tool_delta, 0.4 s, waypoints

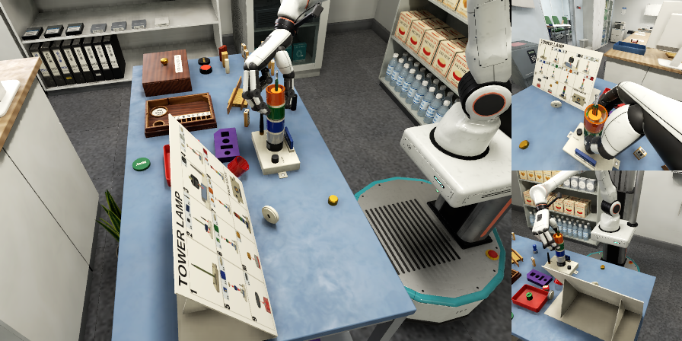R 41 534 772, 19 87 -45, -93 2 -37, 43, tips 21 31 176, 33 95 178, 9 96 178, -14 61 80, -31 59 72. Base. Camera 710, -1 71 70, 100 2 0

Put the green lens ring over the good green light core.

R498500504500500500485t501510498i499495499m500496499r500500500l501499501 B500500500
